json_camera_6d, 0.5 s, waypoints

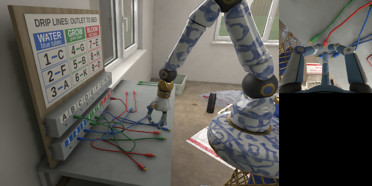R 84 147 833, -13 91 40, -33 -42 85, 18, tips 0 -18 144, 14 8 144, -14 8 144. Base. Camera 529, 0 -92 -40
{"arm": {"position": [0.084, 0.147, 0.833], "rotation": [-0.934, 0.017, -0.358, -0.332, -0.417, 0.846], "gripper": 0.018, "thumb": [0.000, -0.018, 0.144], "index": [0.014, 0.008, 0.144], "middle": [-0.014, 0.008, 0.144]}, "base": [0.000, 0.000, 0.000]}

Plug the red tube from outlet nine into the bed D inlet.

{"arm": {"position": [0.085, 0.155, 0.841], "rotation": [-0.752, -0.111, -0.650, -0.504, -0.538, 0.676], "gripper": 0.028, "thumb": [0.000, -0.023, 0.146], "index": [0.019, 0.011, 0.146], "middle": [-0.019, 0.011, 0.147]}, "base": [0.000, 0.000, 0.000]}
